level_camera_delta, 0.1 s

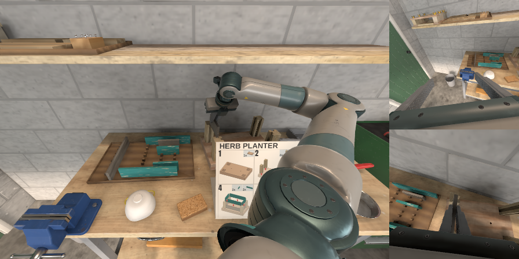R 96 383 631, -10 85 53, 98 0 18, 11. L -427 94 -150, -35 55 76, 92 2 40, 128. Base. Head -49 35. Camera 1491, 0 57 82, 100 0 0

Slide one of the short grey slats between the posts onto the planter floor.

R500517500500500500489 L500500500500500500500 B500500500 E501500
